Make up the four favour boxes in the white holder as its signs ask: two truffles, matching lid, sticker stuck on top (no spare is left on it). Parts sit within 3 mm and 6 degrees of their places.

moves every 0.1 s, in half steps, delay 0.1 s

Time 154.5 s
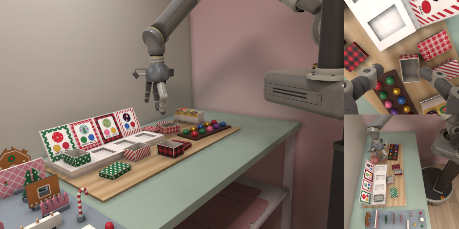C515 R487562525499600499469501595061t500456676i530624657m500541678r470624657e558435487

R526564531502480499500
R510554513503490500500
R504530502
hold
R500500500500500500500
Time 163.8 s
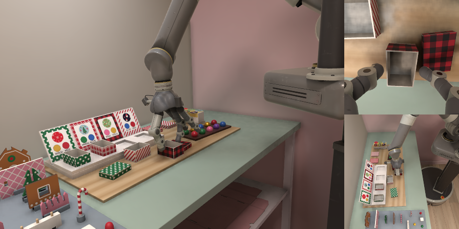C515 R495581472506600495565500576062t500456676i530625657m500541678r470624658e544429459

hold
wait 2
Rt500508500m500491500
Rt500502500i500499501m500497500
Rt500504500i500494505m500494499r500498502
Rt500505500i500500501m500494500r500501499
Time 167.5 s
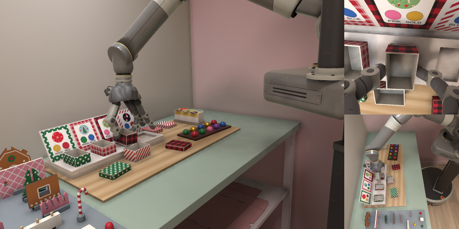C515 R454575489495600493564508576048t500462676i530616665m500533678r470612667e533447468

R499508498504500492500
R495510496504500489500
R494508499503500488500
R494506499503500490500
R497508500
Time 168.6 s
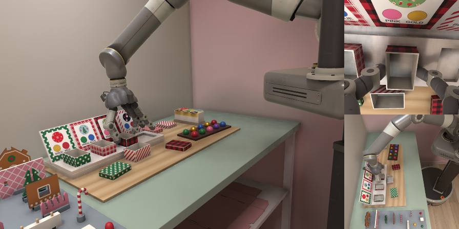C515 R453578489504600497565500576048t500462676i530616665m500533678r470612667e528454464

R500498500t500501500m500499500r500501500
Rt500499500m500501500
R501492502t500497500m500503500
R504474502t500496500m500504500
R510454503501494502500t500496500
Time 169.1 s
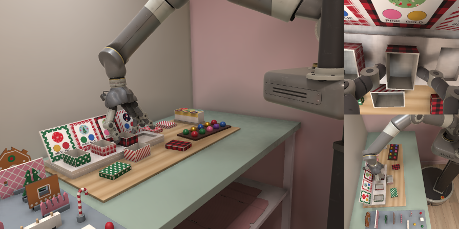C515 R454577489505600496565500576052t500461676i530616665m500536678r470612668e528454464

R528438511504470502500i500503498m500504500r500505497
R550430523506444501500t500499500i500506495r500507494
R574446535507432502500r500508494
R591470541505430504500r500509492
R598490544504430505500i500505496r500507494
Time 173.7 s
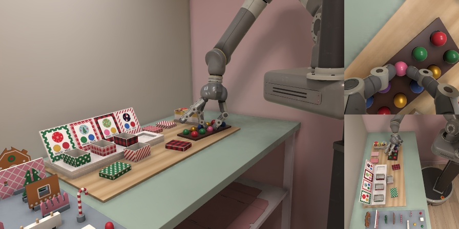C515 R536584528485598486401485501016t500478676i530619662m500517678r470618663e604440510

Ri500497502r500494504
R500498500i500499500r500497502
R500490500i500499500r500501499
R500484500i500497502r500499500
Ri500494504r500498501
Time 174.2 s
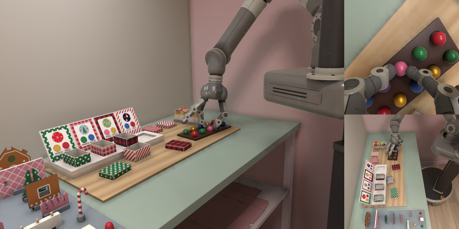C515 R536583528485598486401484501016t500478676i530613666m500517678r470610668e604440510

hold
R500500500
hold
R499494498
R493476498500496500500
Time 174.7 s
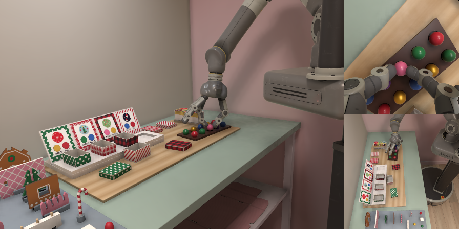C515 R536582528485598486401485501016t500478676i530608670m500517678r470608669e605439509

R481456492500484500500
R456446478500460500500
R429448466500440500500
R408462457498430501500
R398478451498428501500
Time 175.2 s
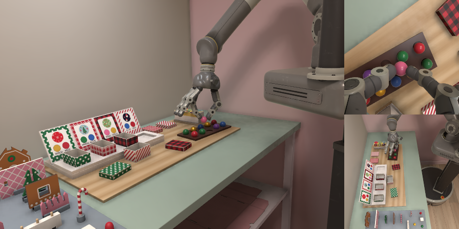C515 R527570524489598483405484473016t500478676i530608670m500517678r470608669e602436507

R394490449498428501500
R393498448498428501500e413550511
R393500448498426501500
R394500449498426501500
R393500448498428501500
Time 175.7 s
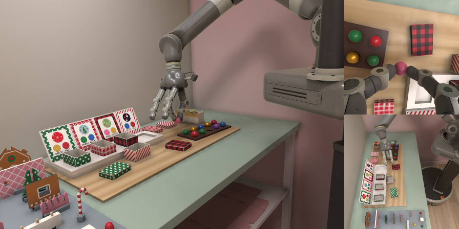C515 R499567510503597477445482418016t500478676i530608670m500517678r470608669e579447509

R395500447498428501500
R396500448498428501500
R396500448498428501500
R399502449498430501500
R408508454498436501500
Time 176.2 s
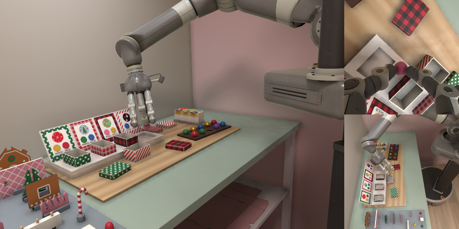C515 R470567495517597482511480403016t500478676i530608670m500517678r470608669e548462498

R436522468500450500500
R467532482501468502500
R489522496500486503500
hold
hold
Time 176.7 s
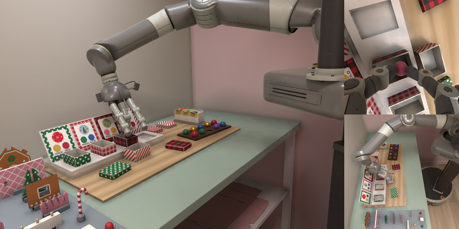C515 R455573488523597489548478415016t500478676i530608670m500517678r470608669e532474485

hold
R501506502
R501512504
R500512503498500501500
R500508500
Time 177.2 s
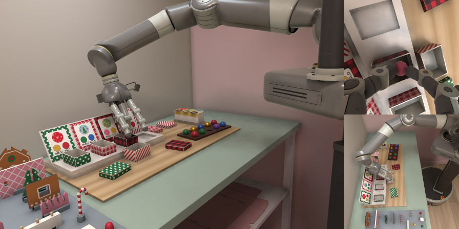C515 R455574488523597488548479415016t500478676i530608670m500517678r470608669e532474486

R502502499500500500500
R500500500
hold
hold
Rm500497500
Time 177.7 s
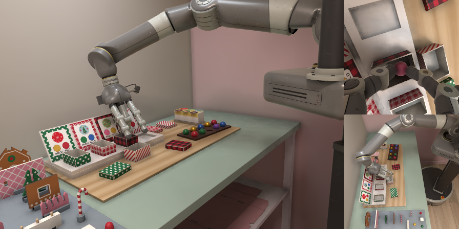C515 R455575488522597488548478415016t500478676i530608670m500517678r470608669e532475486

Rt500501500m500499500
Rt500499500m500501500
Rt500498500m500501499
Rt500498500
hold
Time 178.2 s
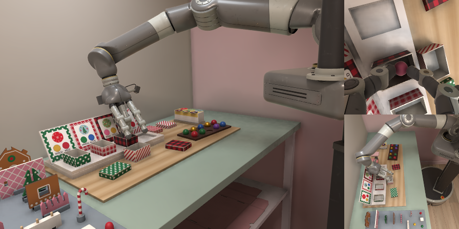C515 R455575488522597488548478415018t500478676i530608670m500519678r470608669e532475486

R502498499i500505497m500502500r500505497
R502486499i500511493r500510493
R500472500i500513491r500512491e504488502
R493460498t500501500i500511492r500510492e500488497
R488458494i500507494r500507494
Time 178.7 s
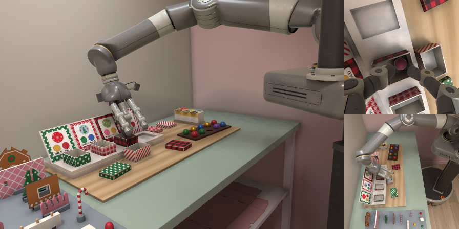C515 R455572488522597488548478415021t500476676i530617664m500520678r470616664e532473486

R490472493r500505496
hold
Ri500501499
R500500500i500501499
R504500502500502500500t500498500m500502500
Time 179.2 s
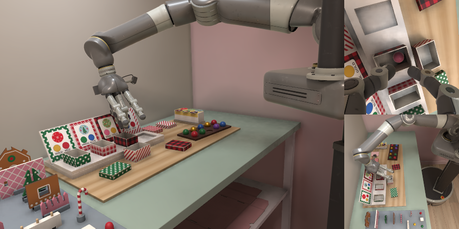C515 R453566487522597488548478415020t500477676i530624658m500521678r470625657e532472484

R520500513501512502500
R540500530504526502500
R567502550505542504500
R587504562506554505500t500499500
R599504568508562504500e603446567
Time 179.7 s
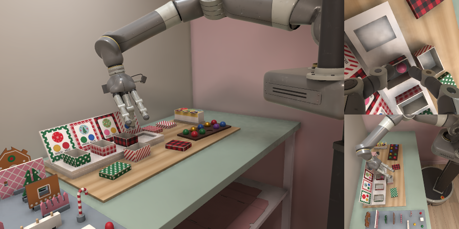C515 R461567493518597487531482407024t500475676i530625657m500522678r470625657e541465493

R602504569510566503500e601450554
R599504568511566502500e594452539
R598504571512564499500
R598504571510564497500
R599506568510564497500
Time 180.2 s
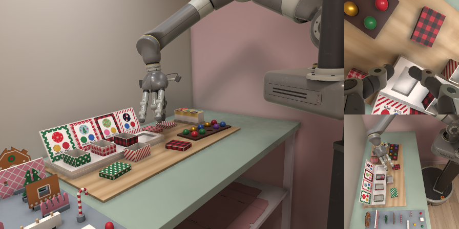C515 R486568510509599489477491403024t500475676i530625657m500522678r470625657e567451506

R600506570509566496500
R597504569508564494500
R597506569510564493500e550478503
R597506569508564491500
R594508569508562491500
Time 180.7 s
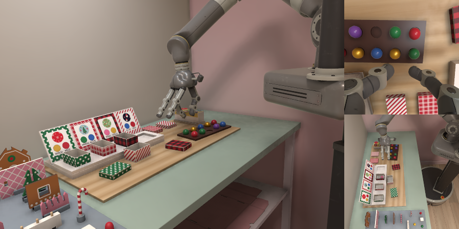C515 R516570532507600494420502440024t500475676i530625657m500522678r470625657e584442507

R586516561506558491500
R558530541504544492500
R528538521504526495500
R508526507500512497500
hold
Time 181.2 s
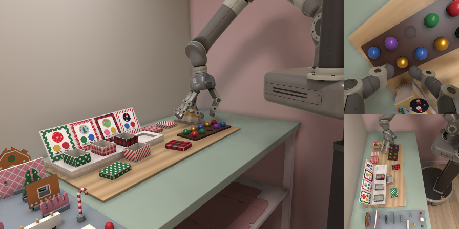C515 R535576545511599495402510483024t500475676i530625657m500522678r470625657e590442509

R500500500
hold
R500504500
R500516500
R500528500503498500500
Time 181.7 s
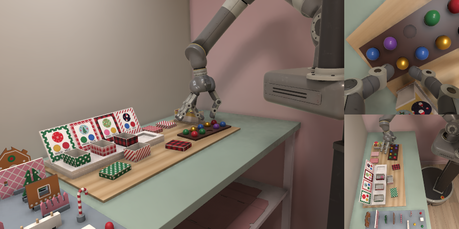C515 R535577545511599494402510484024t500475676i530625657m500522678r470625657e589443510

R499530498
R499524498
R500512500
R500504500
hold
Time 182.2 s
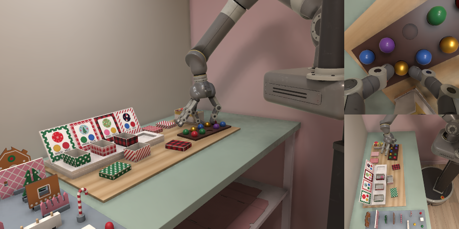C515 R535584545511599495402510483024t500475676i530625657m500522678r470625657e587447511

hold
Rt500505500m500496500
Rt500506500
Rm500496500
Rt500503500m500495500
Rt500503499i500498501m500496499r500499501
Rt500503498i500495504m500495498r500496504
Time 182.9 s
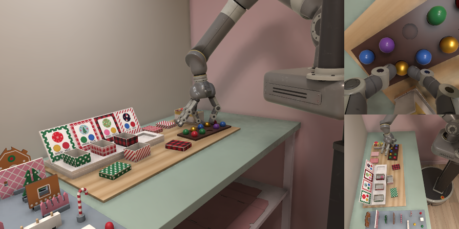C515 R535584545511599495402510483018t500479676i530625657m500520678r470625657e587447511

Rt500505498i500493506m500494498r500494505
Ri500493506r500493505
Ri500492506r500494505
Ri500493505m500494498r500493505
Ri500494504r500492505
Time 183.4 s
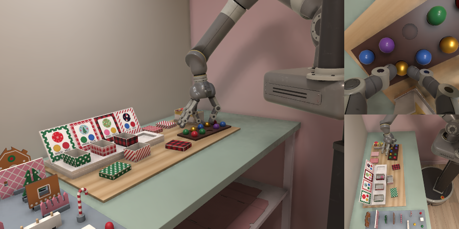C515 R534584545511599495402510483016t500480676i530616664m500519678r470617663e587447511

R500496500i500495504r500496503
R498478497500496500500r500496503
R490458493500490500500
R468442477500468497500i500500499m500493498r500498501e494470479
R443438460502446496500
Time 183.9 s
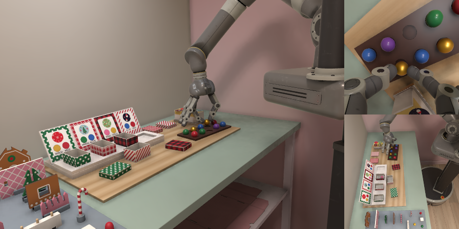C515 R534579545511599496403510480016t500480676i530609669m500519678r470610669e588444510

R423450448502434496500
R412468439501430494500i500499501r500499500
R408484437502430496500
R405496437503430498500
R405500434503430498500
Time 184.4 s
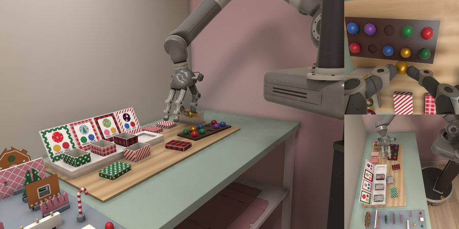C515 R513568531515599506432514428016t500480676i530609669m500519678r470608669e577439502

R405500434503430498500e444514479
R406498435504430499500e447516480
R406498435504430499500
R408500434503430500500
R406500435504430502500
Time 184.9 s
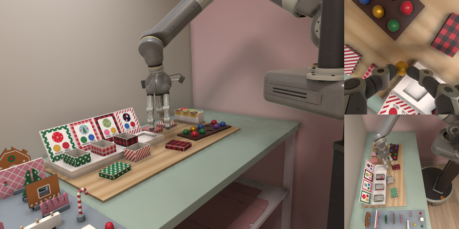C515 R486568513509598518494518402016t500480676i530608670m500519678r470608669e561443496

R408500437504430502500
R408500437502432503500
R413502438502434503500e464526485
R421504445502436503500e467528490
R444518462502452503500e474528495
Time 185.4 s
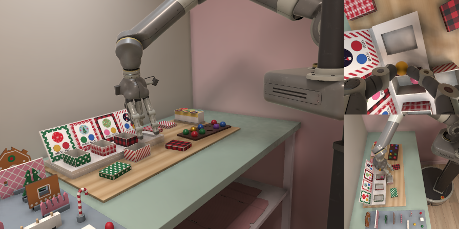C515 R460568495495597522555521419016t500480676i530608670m500519678r470608669e548448489

R470530480502470503500
R490524493500486503500
hold
R503500500
hold
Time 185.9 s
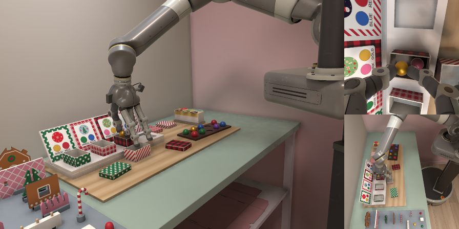C515 R452573489488597520574523437016t500480676i530608670m500519678r470608669e543454489

hold
R501504502501500502500
R501508502
R501508502
R501504502
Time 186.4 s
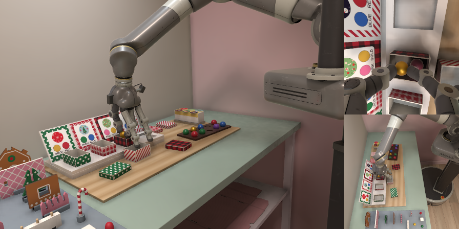C515 R452574489487597521574524437016t500480676i530608670m500519678r470608669e544454489

hold
hold
R500500500t500502500m500496499
Rt500499500m500499500
Rt500498500m500502500
hold
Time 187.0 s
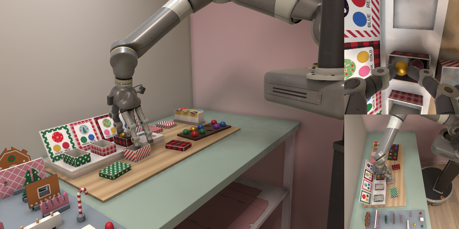C515 R452574490487597521574524437017t500479676i530608670m500519679r470608669e543454489

hold
Ri500504497r500504498
R500492500i500510493r500510493
R500480500i500513491r500512492
R498466497i500511491r500511492
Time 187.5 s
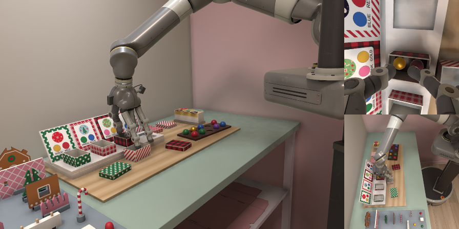C515 R452574490487597521574524437020t500478676i530611667m500521678r470611667e544454489

R493456490i500507494r500508494
R492462489i500505496r500504496
R495482494
Rr500501499
Rr500505496
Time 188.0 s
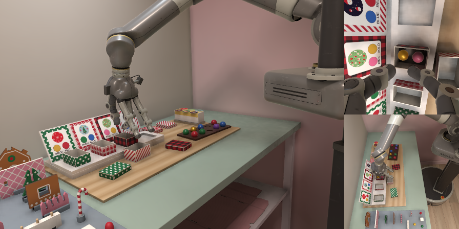C515 R451565488487597521574524437020t500478676i530624657m500521678r470621660e545449487

Rr500505496
R500500497498514497500t500492500m500508500
R495502494496536491500t500487500m500512500
R491504492494552485500
R493508490491558484500
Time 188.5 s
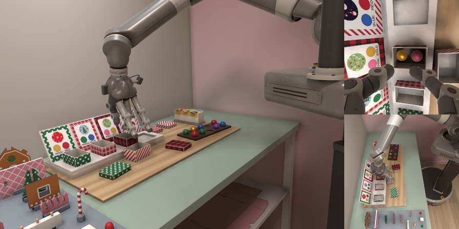C515 R450565488492598520566520427031t500472676i530624657m500526678r470624658e542451485

R495508496488560484500e461550482
R497508500486560485500e466554488
R497510500486560488500e471554494
R497512500484558489500
R498514501484554492500
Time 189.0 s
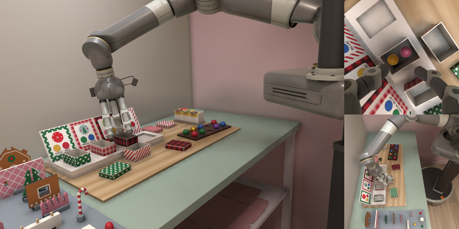C515 R449568486515599506516503401044t500465676i530624657m500533678r470623658e532464480

R500516503486544495500
R501514502490530497500
hold
R501500502500502500500
hold
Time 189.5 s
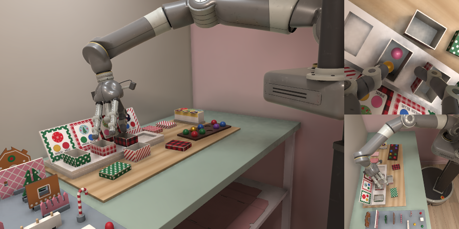C515 R449571486519598489481493402044t500465676i530624657m500533678r470623658e529473482

hold
R500500500
hold
R500504500
R500510500
R499512498
R499512498
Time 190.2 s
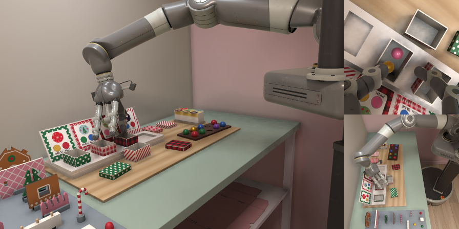C515 R449572486519598489482493402044t500465676i530624657m500533678r470623658e529474482

R500510497
R502510499
R500510500
R500512500
hold
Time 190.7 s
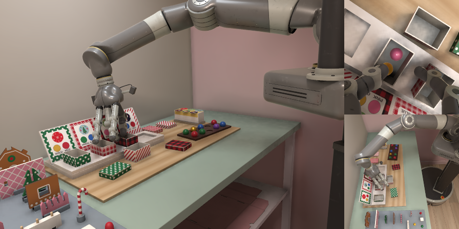C515 R449575485519598489482493402044t500465676i530624657m500533678r470623658e529476482

R499502498
R498500497500498500500
R499500496
R500500493
R500500493
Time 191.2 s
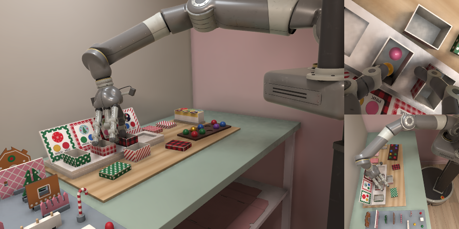C515 R449576485519598490482493402044t500465676i530624657m500533678r470623658e528476481

R498500494
hold
hold
hold
R501498502
R500492500500502500500
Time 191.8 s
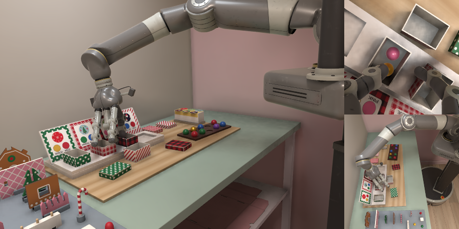C515 R448576483519598490482493402044t500465676i530624657m500533678r470623658e528476481

R500482500
R493464500
R487452502
R491466502499500498500
hold
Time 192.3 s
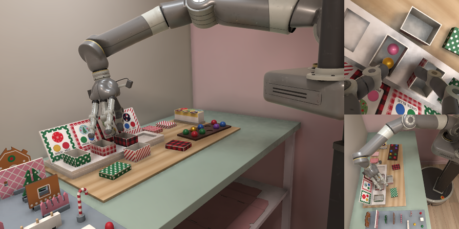C515 R446568484519598489482493402044t500465676i530624657m500533678r470623658e528474479

hold
R500500500
R500498500500502500500t500496500m500504500
R501486502500516500500t500488500m500512500
R504474505498534501500t500480500m500520500
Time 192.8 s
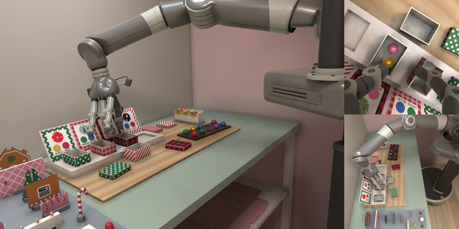C515 R446568484519597489479493402048t500463676i530624657m500534678r470623658e527474478

R506472508497552502500t500474500m500525500
R510480510497568502500t500473500m500527500e537472542
R511484512497576502500t500474499m500525499e544470549
R511484512495576504500t500484499
R514486512496576505500t500489499
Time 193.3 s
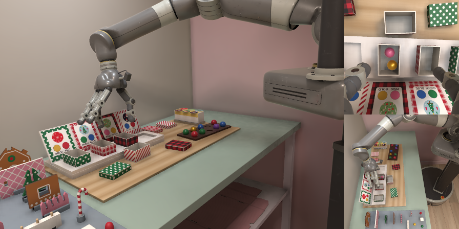C515 R448562486509597479434491425111t500433677i530624657m500567679r470623658e535467487

R515490514498576504500
R514492515498576504500t500497500
R514492515498574504500
R516494515499574506500
R516496515499576506500
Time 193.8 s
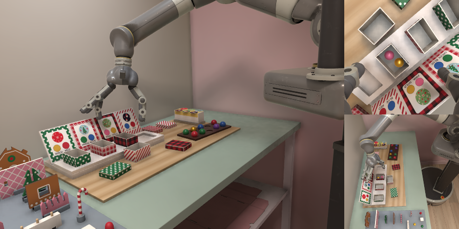C515 R451559490487597479401486495129t500423676i530624657m500575678r470623658e549454494

R515498514501576504500
R514498512501576504500
R514498509501576504500e510448463
R515498514502576503500e498452451
R512500513504576502500
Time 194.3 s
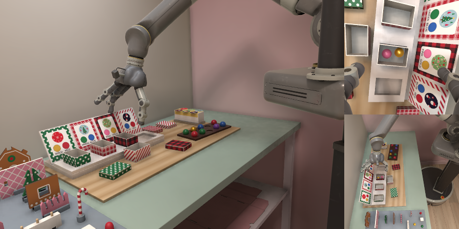C515 R455559494473596495424482563130t500422676i530624657m500575678r470623658e556439489

R511500512504576502500
R511500512504574502500
R512502513506576501500
R511504512506576501500
R507506510506576498500
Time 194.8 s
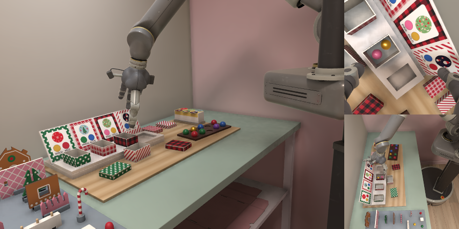C515 R459559498475595516479479595130t500422676i530624657m500575678r470623658e549429469

R506510511506576498500
R504514509506576498500
R505516506505574496500e452538456
R502518503505572496500e453544468
R501524504505564496500
